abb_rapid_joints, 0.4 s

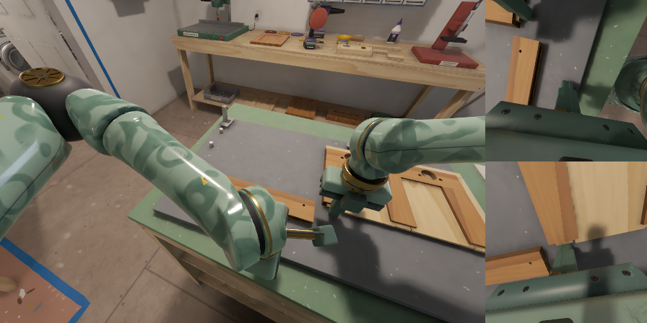R joints 123 53 -119 132 118 -87 120, 387 -215 33, -1 0 -100, -34 -94 0, 0. L joints 109 6 -103 130 87 -82 45, 317 -72 34, 23 -33 -91, -90 28 -33, 0. Torso joints 243. Base. Head 0 47. Camera 183 1 418, 69 0 -72, 0 -100 0
T_ROB_R: MoveAbsJ [123.1,53.1,-118.8,131.9,117.6,-86.9,120.3], vmax, fine, tool0;
T_ROB_R: g_MoveTo 0.0;
T_ROB_L: MoveAbsJ [109.0,5.6,-102.7,130.4,87.2,-81.6,44.9], vmax, fine, tool0;
T_ROB_L: g_MoveTo 0.0;
Set_torso [243.5];
Set_base [0.0,0.0,0.0];
Set_head [0.0,46.6];

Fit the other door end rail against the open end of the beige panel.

T_ROB_R: MoveAbsJ [123.2,53.3,-118.7,131.5,116.8,-87.2,120.2], vmax, fine, tool0;
T_ROB_L: MoveAbsJ [108.4,5.6,-103.1,129.7,87.7,-81.0,43.9], vmax, fine, tool0;
T_ROB_L: g_MoveTo 0.5;
Set_torso [242.6];
